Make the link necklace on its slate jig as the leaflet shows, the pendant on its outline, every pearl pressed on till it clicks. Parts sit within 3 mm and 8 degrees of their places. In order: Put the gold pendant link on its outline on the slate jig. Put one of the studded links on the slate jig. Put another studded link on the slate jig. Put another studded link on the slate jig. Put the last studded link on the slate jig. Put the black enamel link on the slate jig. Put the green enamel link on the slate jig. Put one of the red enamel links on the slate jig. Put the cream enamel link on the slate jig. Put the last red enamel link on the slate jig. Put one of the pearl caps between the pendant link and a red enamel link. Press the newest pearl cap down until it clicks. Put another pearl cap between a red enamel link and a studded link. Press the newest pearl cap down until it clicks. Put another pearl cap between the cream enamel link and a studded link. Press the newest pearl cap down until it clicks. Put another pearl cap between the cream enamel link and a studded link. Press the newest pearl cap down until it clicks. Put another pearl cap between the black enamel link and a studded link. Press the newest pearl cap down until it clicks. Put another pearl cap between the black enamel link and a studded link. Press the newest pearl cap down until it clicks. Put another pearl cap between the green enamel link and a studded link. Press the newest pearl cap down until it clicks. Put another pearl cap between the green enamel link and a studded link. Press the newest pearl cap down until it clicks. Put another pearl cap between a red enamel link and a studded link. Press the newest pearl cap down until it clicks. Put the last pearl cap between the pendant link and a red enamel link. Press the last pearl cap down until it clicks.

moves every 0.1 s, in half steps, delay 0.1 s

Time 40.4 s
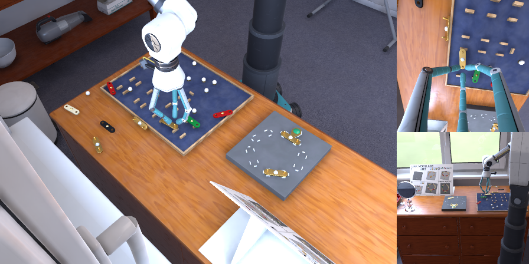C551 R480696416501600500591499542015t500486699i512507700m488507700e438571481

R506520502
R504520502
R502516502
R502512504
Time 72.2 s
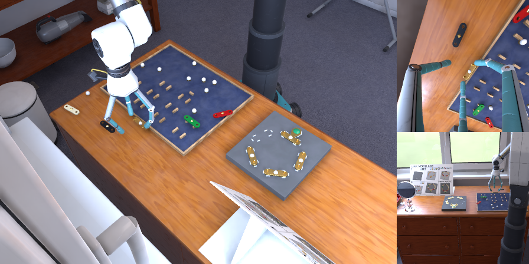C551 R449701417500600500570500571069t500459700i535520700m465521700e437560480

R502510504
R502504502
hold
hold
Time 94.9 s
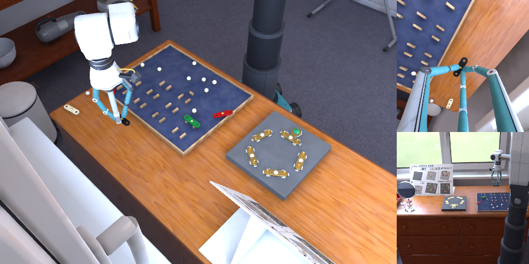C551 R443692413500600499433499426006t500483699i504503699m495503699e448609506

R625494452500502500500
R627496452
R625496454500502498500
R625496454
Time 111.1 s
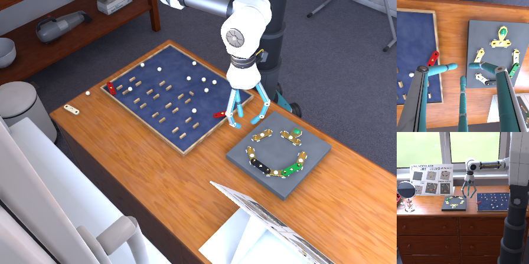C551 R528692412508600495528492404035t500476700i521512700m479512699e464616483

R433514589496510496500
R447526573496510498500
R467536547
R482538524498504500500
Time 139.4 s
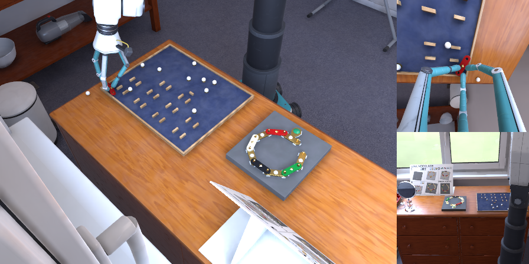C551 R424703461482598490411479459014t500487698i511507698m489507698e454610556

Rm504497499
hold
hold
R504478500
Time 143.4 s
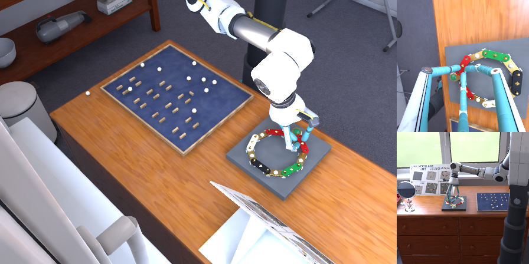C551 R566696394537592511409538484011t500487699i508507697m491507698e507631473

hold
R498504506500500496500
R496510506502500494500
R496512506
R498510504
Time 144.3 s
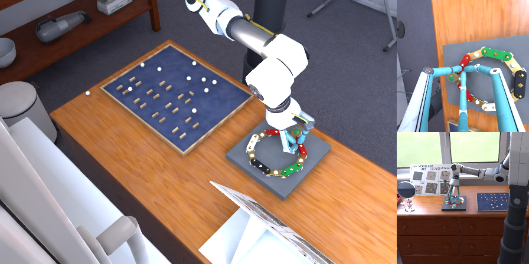C551 R566700395540591512410541484004t500492697i507505697m494505697e506632474

Rt500497501i503500501m497501501
R502502502t500490502i509504502m491504502
Rt500486502i513506502m487506502
Rt500488501m487507502
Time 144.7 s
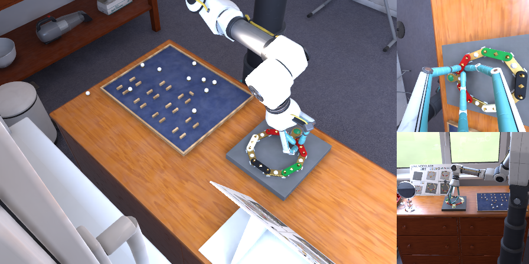C551 R566700395540591512410541484010t500488698i510506698m492505697e507632474

Rt500494500i507504501m486507503
Ri506503501m487507503
Ri505503501m487507503
Ri505503501m487507504
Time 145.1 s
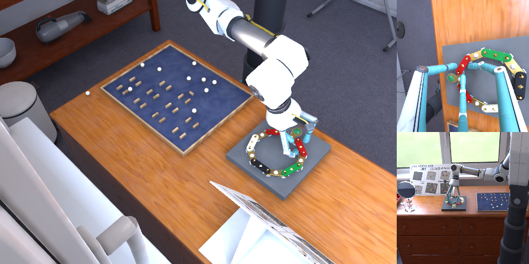C551 R566700394540591511410541484030t500476699i519511699m484509697e507632473

hold
R498502506m488507504
Ri503502501m487507504
Rm487507504
Ri501502501m487507504
hold
Ri500501501m487507504
hold
Ri500501500m487507504
Rm488508504
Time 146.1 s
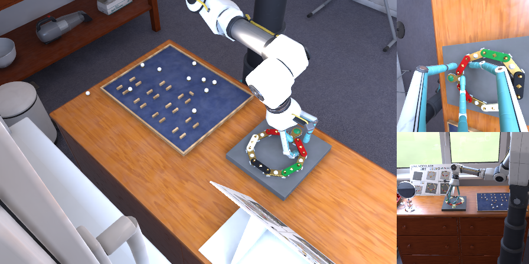C551 R566699394540591511410541484035t500476699i522513700m480511699e507632473

Ri499500500
Ri499499500
hold
Ri499499499
hold
hold
hold
Rm488509503
hold
hold
hold
Rm487509503
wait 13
Rm488509503
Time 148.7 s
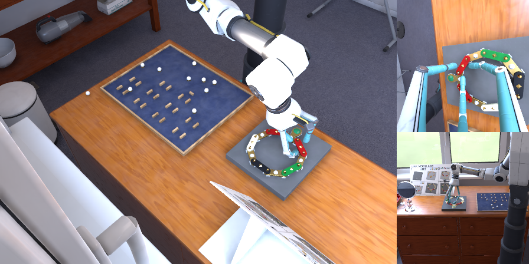C551 R566699394540591511410541484034t500476699i520512699m479512699e507631473

hold
hold
Rm488509504
hold
hold
hold
hold
Rm489509503
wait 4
R492488508t500502500i499499500m496504502
R480468508t500504500i496498500m503499500
R450454517498498504500t500504500m505496499
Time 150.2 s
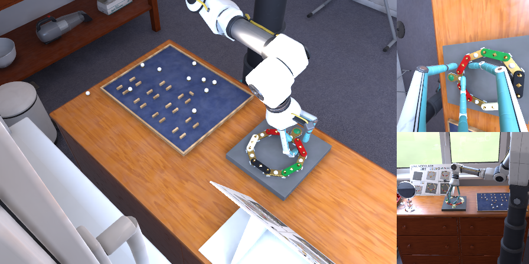C551 R565699394539591512410541484035t500477699i520512699m479513700e507632473

R420450527496496508500t500504500i496498500e430496521
R395466544496494512500t500502500e413494535
R381482552496492514500t500506499i493495498m507496498
R379492558496492514500t500501500i499499500m501499500
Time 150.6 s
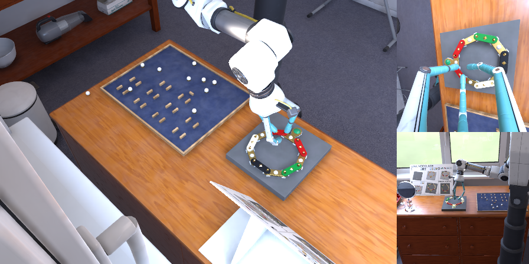C551 R551692399535593510409536481023t500482699i515509699m484509699e497631477

R381494566494492516500t500504499i495497499m505497499
R385496576494492516500t500498501i503502501m498501501
R391496584494492516500
R400496594496492516500
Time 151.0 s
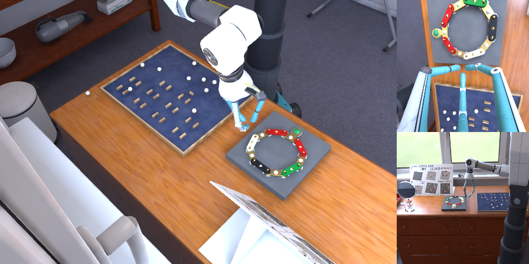C551 R530692410526596508407527476017t500484699i512507699m487507699e481630489

R410496604496490516500
R424498615494490516500
R434498623494492516500
R446498629494492516500
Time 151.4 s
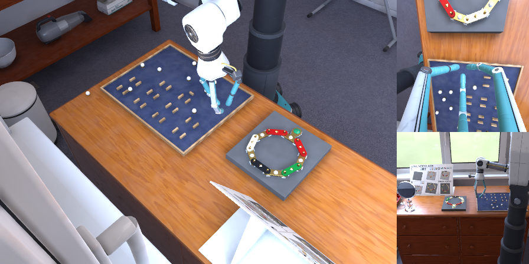C551 R514692428516598506406517470021t500483700i514508699m486508699e468628505

R456498633494492516500
R464498637494492516500e456460625
R472502636494492514500
R478510626494492512500
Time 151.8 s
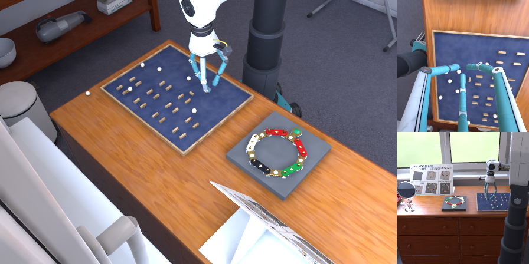C551 R505692450507600502406507466021t500483700i514508699m486508699e459623527

R484522608496494510500
R489534574498496508500
R497538542498498506500
R498530516
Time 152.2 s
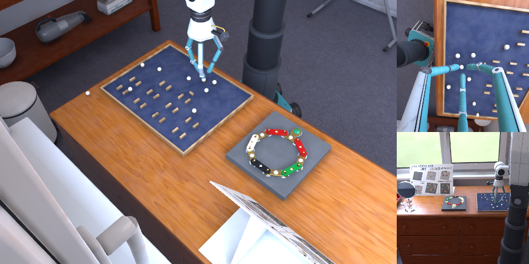C551 R502696467502600500407501462021t500483700i514508699m486508699e457617545

hold
hold
hold
hold
R504506500
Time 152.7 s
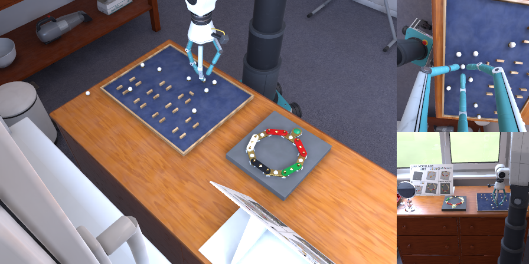C551 R502699468501600500407500462021t500483700i514508699m486508699e458617548

R506514500502500502500
R506520500
R504520500e498502492
R502516500
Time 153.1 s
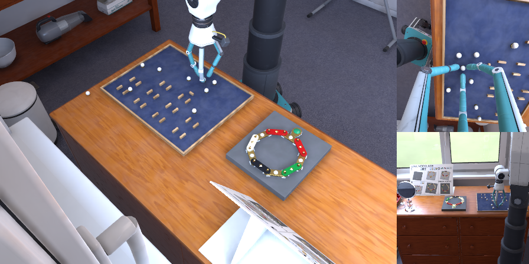C551 R502702468500600500407500462021t500483700i514508699m486508699e458618547

R500510500
R502506500
hold
hold
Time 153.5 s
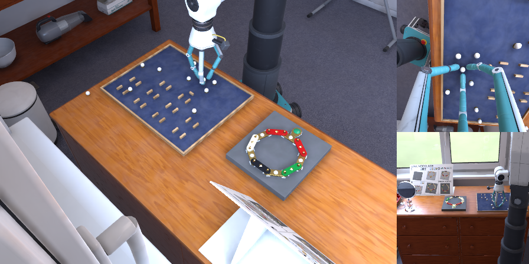C551 R502704468500600501407500462021t500483700i514508699m486508699e458618546

Rt500503500i499499500m502499500
Rt500505500i497498500m504498500
Rt500505500
Rt500505500i497498500m504498500
Rt500505500i497498501m504498501
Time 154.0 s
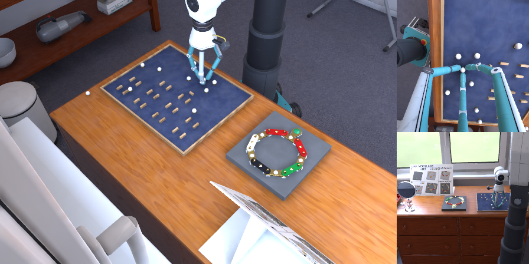C551 R502704468500600500407500462013t500488700i512507699m489507699e458618546

Rt500501499i496498500m499500500
Rt500504498i497498498m503497498
Rt500508497i491495496m509494496
R502496502t500509497i491495496m512493495
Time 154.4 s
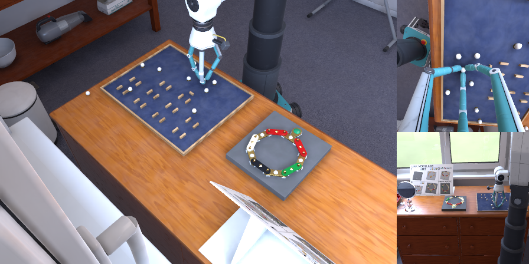C551 R502704468500600500407500462011t500490699i510506700m489506700e458618546

R502482500m511494496
R502464496
R504444474i490494496
R507436448m510493496
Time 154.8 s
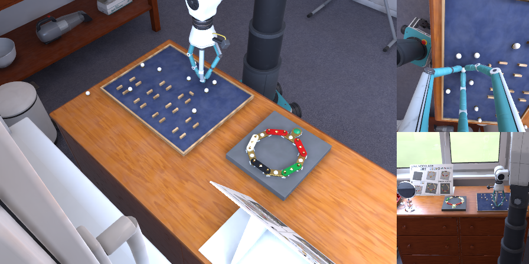C551 R502702468500600500407500462009t500491699i510506699m491506699e458618546

R513444416
R516458392m511493496e502524390
R522474380i489494496
R528482376t500508497m511493495
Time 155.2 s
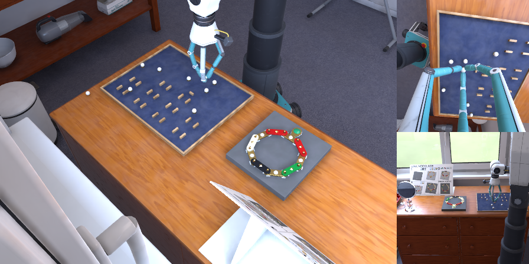C551 R503693458500600500407500462009t500491699i510506699m490506699e458621534

R538490377t500509497m512493495
R548494381i488493495m512492495
R562496389
R574496399
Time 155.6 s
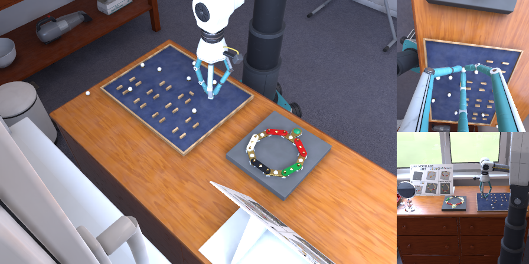C551 R509691434500600501407500462009t500491699i510506699m491506699e464626512

R589496413i487493495m513492495e568520401
R601496424e575518411
R611496438t500510497e581518421
R617496448i486493494m514491494
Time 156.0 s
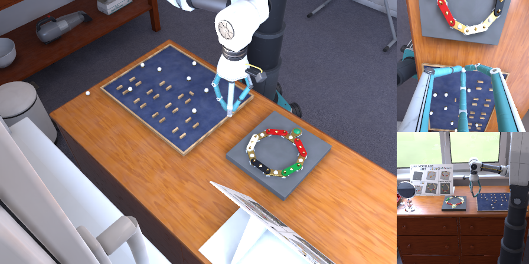C551 R523691418499600501407500462008t500491699i510506699m491506699e476630494

R621496460
R621496468i486492494
R614498476
R600502482
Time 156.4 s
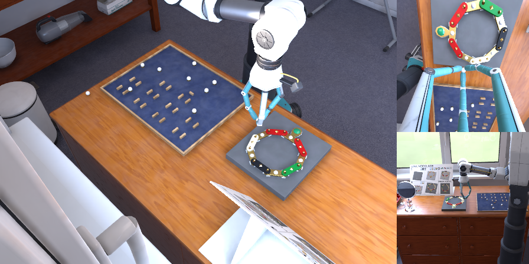C551 R543691410499600501407500462008t500491699i510506699m491506699e492633483

R572510489
R546518493
R522514498
R510508502
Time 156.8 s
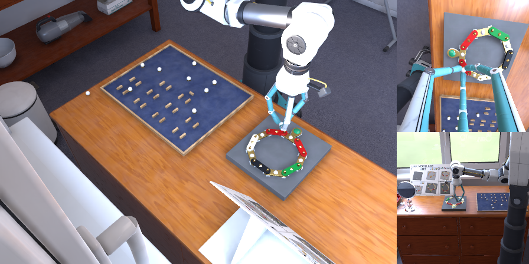C551 R556692407499600501407500462008t500491699i510506699m491506699e503634478

hold
hold
R500498502498500500500
hold
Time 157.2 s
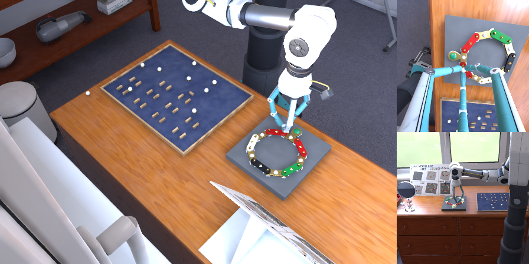C551 R558694407500600501407500462008t500491699i510506699m491506699e504634478

hold
R506502502
R510508500
R510512500
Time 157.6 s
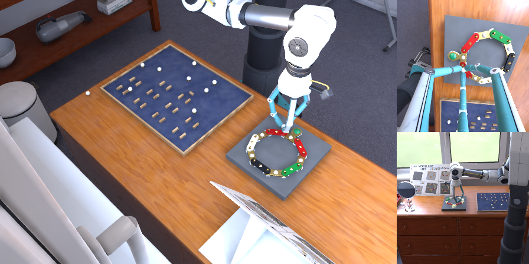C551 R558694407500600500407500462008t500491699i510506699m491506699e504634479

R506512500
R502510502
R500510502t500508497i489495496m511493495
R500508504t500503499i496498499m504498499
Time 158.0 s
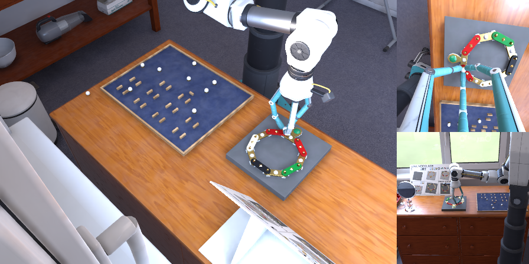C551 R560696406500600500407500462008t500491699i510506699m491506699e505634479

Rt500499500i501500500m499500500
Rt500499500i501500500m499501500
Rt500498500i501501500m498501500
Rt500498500i502501500m498501500
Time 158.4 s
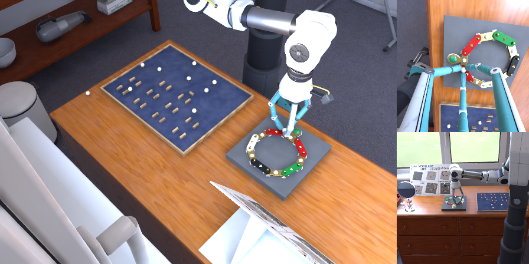C551 R559698406500600500407500462012t500489699i512506699m489507699e505635479

Rt500496500i503502500m497502500
Rt500496500m498501500
Rt500497500i501501500
Rt500498500m499500500
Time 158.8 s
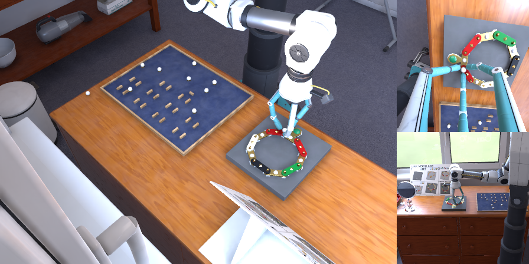C551 R559698406500600500407500462019t500485699i514508699m487508699e505635479

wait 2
R500494502
R500486502t500505498i495497498m506496498
R500480500t500501500i499499500m501499500e492492490
R500480502t500502499i497498499m503498499
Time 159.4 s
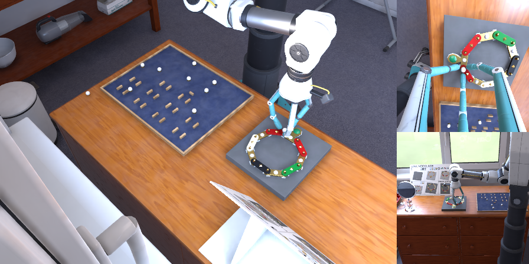C551 R559697406500600500407500462018t500484699i513508699m487508699e505635479

R500484502t500498501i502501501m498501501
Rt500499501i501501501m498501501
hold
R500496502
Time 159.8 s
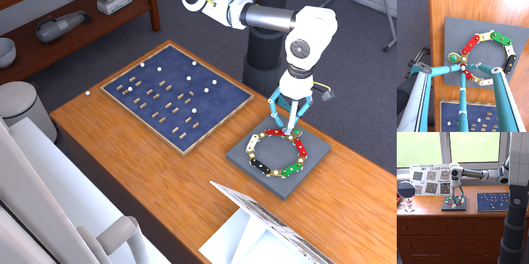C551 R559695406500600500407500462017t500484699i513507699m488507699e504634478

Rt500505500i496498500m504498500
hold
Rt500505500i496497500m505497500
Rt500505500i496497500m504497500
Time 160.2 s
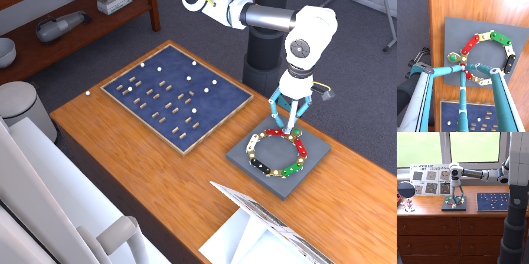C551 R559694406500600500407500462010t500489700i510506699m490506700e504634478

Rt500505500i496497500m504497500
Rt500505500i496498500m505497500
Rt500505500i496498500m504498500
Rt500504498i496498498m505498498
Rt500506498i493496497m507496497
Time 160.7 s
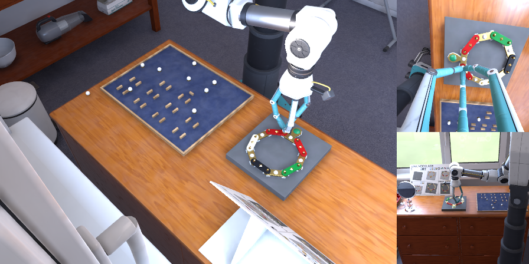C551 R559694406500600500407500462000t500495700i506504700m495503701e504634478

R502500502t500506498m507495497
R502504502i493496498
R502510502
R500512504t500507497i491494496m509494496
R500516504t500508497i490494496m511493496
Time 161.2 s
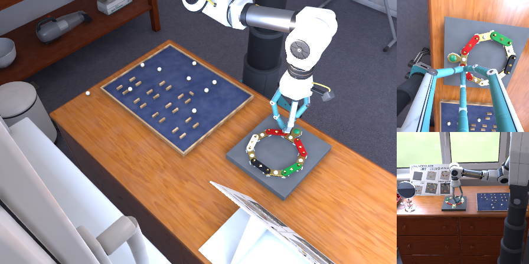C551 R559695406500600500407500462000t500495700i505503700m495503700e504634478

R500516504
hold
R500514504
hold
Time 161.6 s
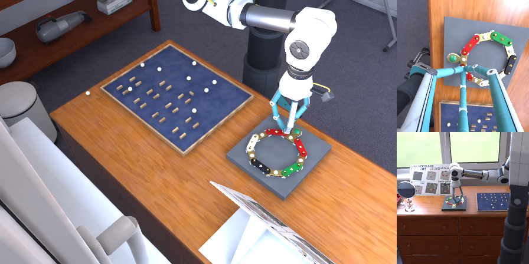C551 R559696406500600499407500462000t500496699i505503700m495503700e504634478

hold
hold
R498494506
R488476508502498500500t500505498i493496497m507495497
R454470521502496500500t500496499i501500498m498500498
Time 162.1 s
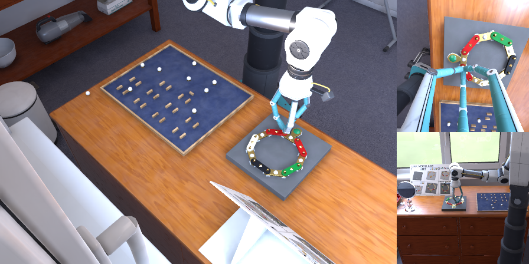C551 R559695406500600500407500462000t500496699i505503700m495503700e504634478

R419472533500494500500t500489500i508504500m491504499
R391484546500492500500t500489500i509505500m491505500
R379492550500492500500
R377496554500492500500e387478562
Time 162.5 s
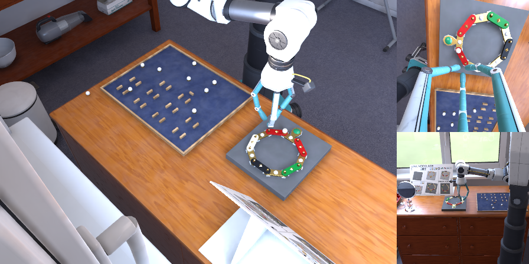C551 R548692410500600500409500459015t500485699i511506699m488506699e494633483

R377496556500490500500m499501500e385470566
R379496562500490500500e389464570
R381496566500490502500e395458576
R383496570500490502500
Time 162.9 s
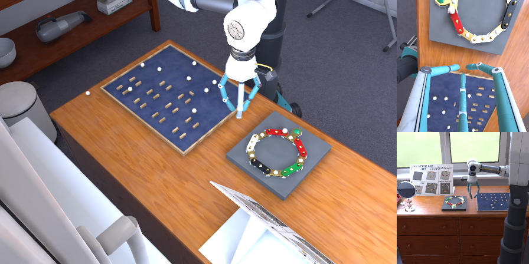C551 R524692421500600500411500454020t500483699i514508699m486508699e475629495

R385498574500490502500
R389498580500490500500
R393498586500490500500
R400496592500490500500
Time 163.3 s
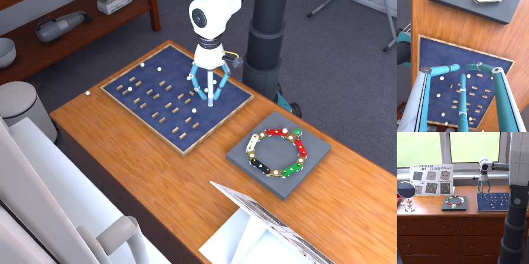C551 R507692431500600499414500449021t500483699i514508699m486508699e459621510

R402496596500490502500
R408498600500490502500
R410498604502490502500
R414498607502490502500
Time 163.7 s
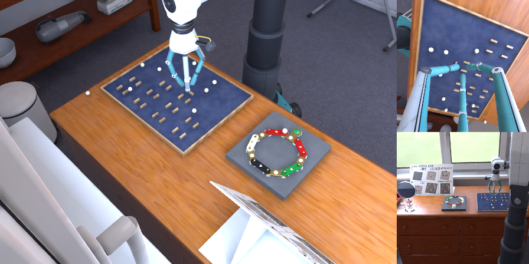C551 R490692447501600499417500444021t500483699i514508699m486508699e449612530

R418498607500490502500e496448628
R422500609500490502500e532476641
R426502609500490500500e566502645
R434512603500492502500e586520629
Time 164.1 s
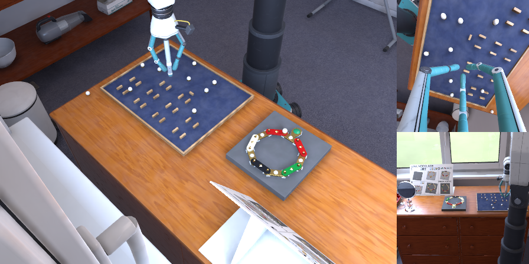C551 R473692468501600499421500439021t500483699i514508699m486508699e448603552

R445524587500494502500e588528601
R465536559e579538561
R481538530502496502500e566544527
R494528512e542534505
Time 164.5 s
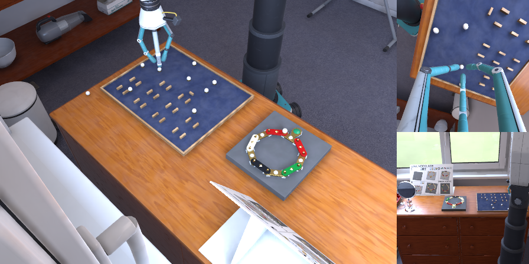C551 R464696481501600499423500436021t500483699i514508699m486508699e463607572

R500514502
hold
hold
hold
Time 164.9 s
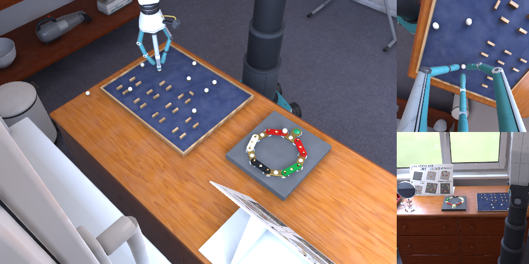C551 R464699482500600500424500435021t500483699i514508699m486508699e468611573

R504506498
R504516496
R504520496
R504520498
R504516500
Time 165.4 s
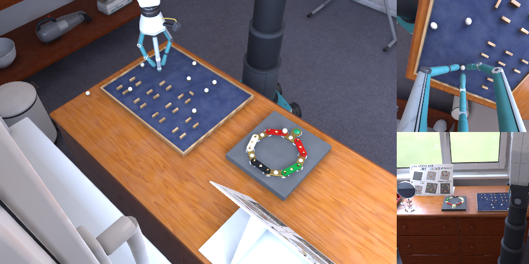C551 R464701482500600500424500435021t500483699i514508699m486508699e469612572

R504512500
R502506500
hold
R502500500
